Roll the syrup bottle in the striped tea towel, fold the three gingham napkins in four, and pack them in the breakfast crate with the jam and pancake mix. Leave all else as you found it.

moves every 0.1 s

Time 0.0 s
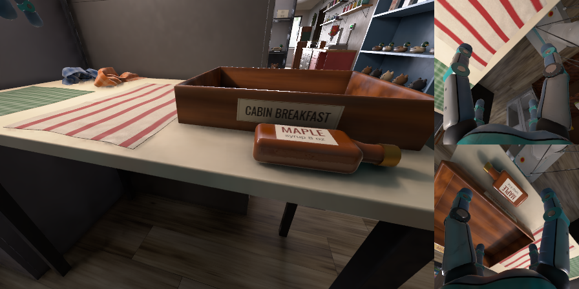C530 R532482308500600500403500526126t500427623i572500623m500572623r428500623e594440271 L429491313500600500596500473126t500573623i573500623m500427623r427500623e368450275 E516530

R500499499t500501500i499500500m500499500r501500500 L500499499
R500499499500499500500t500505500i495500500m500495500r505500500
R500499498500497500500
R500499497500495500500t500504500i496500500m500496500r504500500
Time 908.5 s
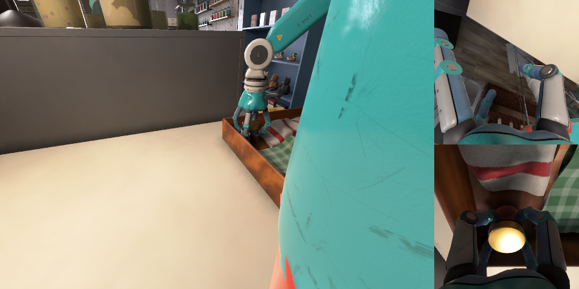C532 R529560371500600500458500409048t500471623i530500623m500532623r469500623e581459353 L419517218500600500491500600058t500535623i597500608m500464623r404500608e408432153 E441531

R501501499m497479492
R500501499m497479492
R500501500m497479492
R500501500m497479493
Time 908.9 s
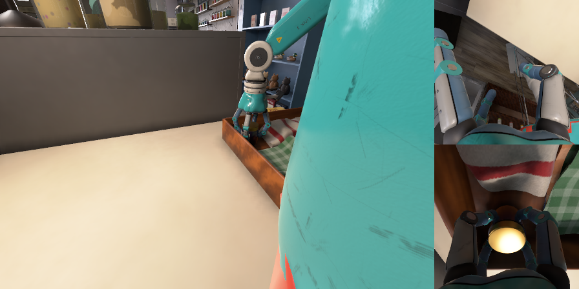C532 R529561371500600500458500409048t500471623i530500623m500532623r469500623e581460353 L419517218500600500491500600058t500535623i597500608m500464623r404500608e408432153 E441531

R501502500m497479493
R501498500m497479493
Rm497479493
Rm497479493
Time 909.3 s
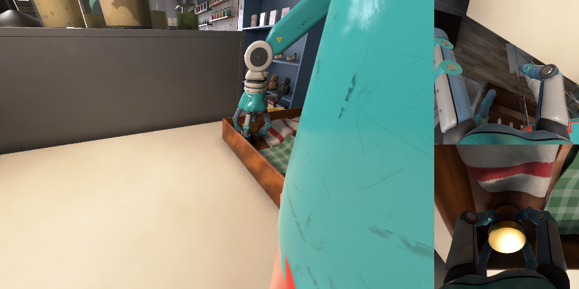C532 R529561371500600500458500409048t500471623i530500623m500532623r469500623e581460353 L419517218500600500491500600058t500535623i597500608m500464623r404500608e408432153 E441531

Rm497479493
Rm497479493
Rm497479493
R500499499t500509497i488500496m498487496r513500496
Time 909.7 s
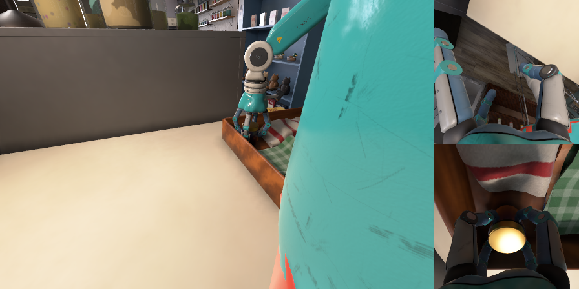C532 R529561371500600500458500409048t500471623i530500623m500532623r469500623e581460353 L419517218500600500491500600058t500535623i597500608m500464623r404500608e408432153 E441531

Rt500502500i498500500m500498500r502500500
Rt500499500i501500500m500501500r499500500
R500500500t500498500i502500500m500503500r498500500
Rt500497500i503500500m500503500r497500500
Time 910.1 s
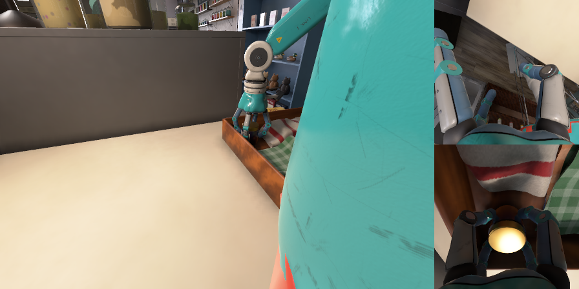C532 R529562371500600500458500409053t500468624i533500623m500534623r467500623e581460353 L419517218500600500491500600058t500535623i597500608m500464623r404500608e408432153 E441531

Rt500493500i506500500m500506500r494500500
Rt500490500i510500500m500508500r491500500
Ri508500500m500506500r493500500
Ri505500500r496500500
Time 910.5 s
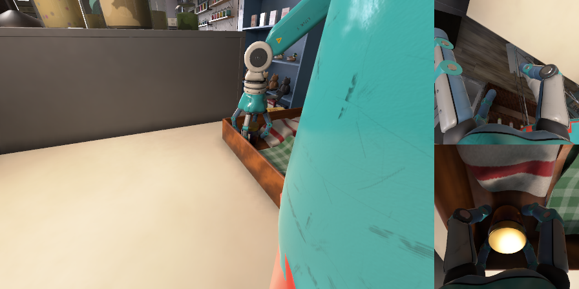C532 R529562371500600500458500409069t500459624i541500623m500541623r459500623e581460353 L419517218500600500491500600058t500535623i597500608m500464623r404500608e408432153 E441531

hold
hold
hold
hold
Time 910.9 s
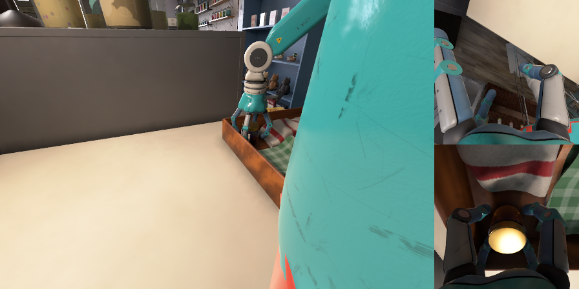C532 R529562371500600500458500409070t500458623i541500623m500542623r459500623e581460353 L419517218500600500491500600058t500535623i597500608m500464623r404500608e408432153 E441531

hold
hold
hold
hold
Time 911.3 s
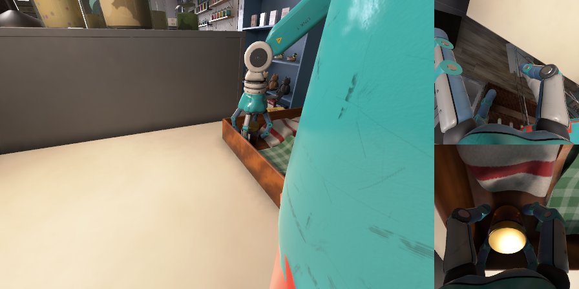C532 R529562371500600500458500409070t500458623i541500623m500542623r459500623e581460353 L419517218500600500491500600058t500535623i597500608m500464623r404500608e408432153 E441531

hold
R501495499
R501492499
R500490500
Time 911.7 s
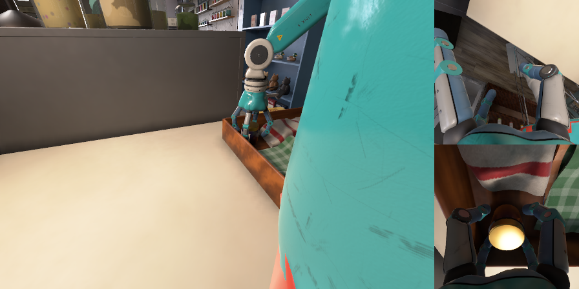C532 R529560371500600500458500409070t500458623i541500623m500542623r459500623e581459353 L419517218500600500491500600058t500535623i597500608m500464623r404500608e408432153 E441531

R500489500
R500488500
R500487499
R501485500
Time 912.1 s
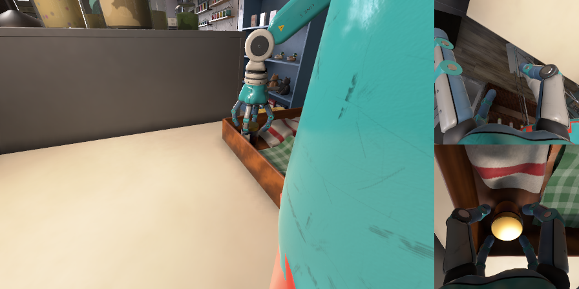C532 R529555371500600500458500409070t500458623i541500623m500542623r459500623e582456352 L419517218500600500491500600058t500535623i597500608m500464623r404500608e408432153 E441531

R501484500
R501483500
R501481501
R501479501
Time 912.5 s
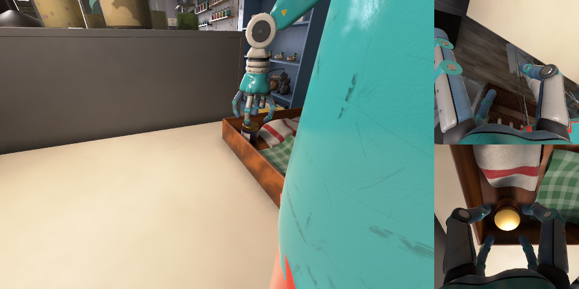C532 R529548371500600500458500409070t500458623i541500623m500542623r459500623e583451350 L419517218500600500491500600058t500535623i597500608m500464623r404500608e408432153 E441531

R501480501
R500487500
R500494500
hold
